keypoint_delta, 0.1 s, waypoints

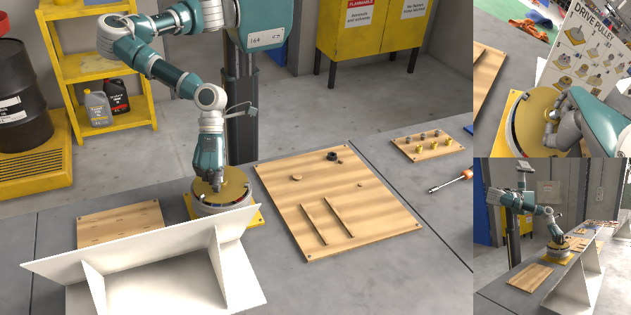R -65 716 805, 5 100 3, -11 3 -99, 17, tips 17 25 107, 17 70 107, 6 45 63, -10 43 56, -22 42 51. Base. Camera 1670, -2 62 79, 100 3 0

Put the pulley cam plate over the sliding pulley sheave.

R501500500496501484499500514t500499500i500499500m500500500r500500500l501499501 B499500500
